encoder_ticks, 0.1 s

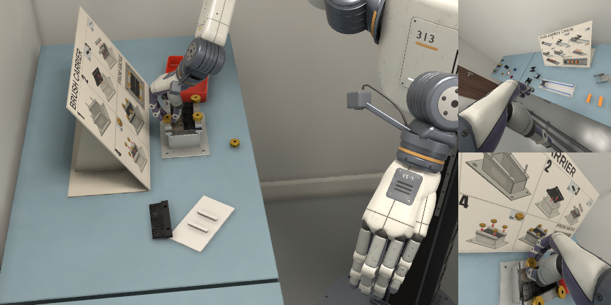R joints 66 116 -109 125 32 -65 122, 211 -604 957, 0 0 -100, 7 -100 0, 18, tips 15 29 124, 24 62 126, 6 63 125, -10 40 63, -22 40 57. L joints 94 23 -66 87 59 -97 56, 629 68 1285, 0 0 -100, -100 0 0, 96, tips 15 12 123, 21 -106 124, 4 -106 125, -13 -107 122, -28 -104 102. Torso joints 808. Camera 1237 217 1998, -63 -40 -66, -52 85 -1
2802,3372,808,3476,2415,1308,3433,18,15,29,124,24,62,126,6,63,125,-10,40,63,-22,40,57,3123,2304,1293,3037,2724,943,2688,96,15,12,123,21,-106,124,4,-106,125,-13,-107,122,-28,-104,102,808

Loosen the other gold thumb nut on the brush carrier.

2792,3384,806,3478,2392,1344,3406,3,16,40,121,23,56,124,6,60,124,-10,40,61,-21,41,55,3123,2304,1293,3038,2725,943,2688,96,15,12,123,21,-106,124,4,-106,125,-13,-107,122,-28,-104,102,808
